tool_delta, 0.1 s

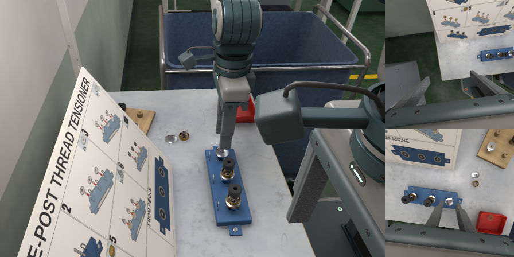R 79 471 517, 0 100 0, -9 0 100, 39. L 137 310 142, 0 100 0, -10 0 99, 128. Base. Camera 555, 2 66 75, 100 -2 0

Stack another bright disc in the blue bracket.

R541529475 L500500500500500500500 B500500500
